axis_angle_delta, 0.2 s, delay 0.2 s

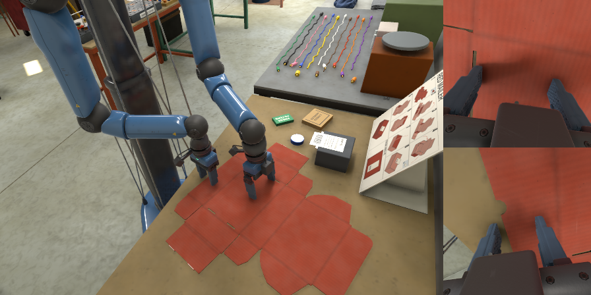R 324 -36 22, 7 0 -100, 100 -4 7, 50. L 493 55 17, 18 0 -98, -1 -100 0, 94. Base. Camera 860 -445 763, -55 50 -67, 73 68 -9

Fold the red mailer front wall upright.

right position: 1.4 0.0 -1.0; rotation: 0.59 0.77 -0.26 0.1
left position: -0.1 0.1 -1.6; rotation: 0.12 0.99 -0.02 0.2; gripper: 9.4
base: 0.0 0.0 0.0
